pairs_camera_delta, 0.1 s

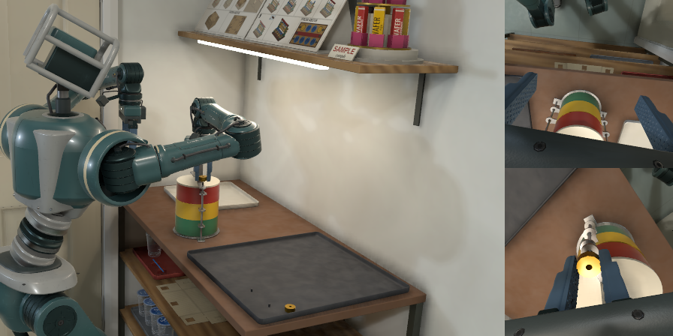R -148 26 1902, -4 97 25, -100 -4 0, 24. L -362 -69 1867, -6 97 25, -34 -26 90, 110. Base. Camera 725, 5 -97 -26

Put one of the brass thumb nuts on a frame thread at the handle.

R: position x=+0 y=+1 z=+0 grip=-4 | L: position x=+0 y=+0 z=+0 | base forward=+0 left=+0 turn_left=+0.0
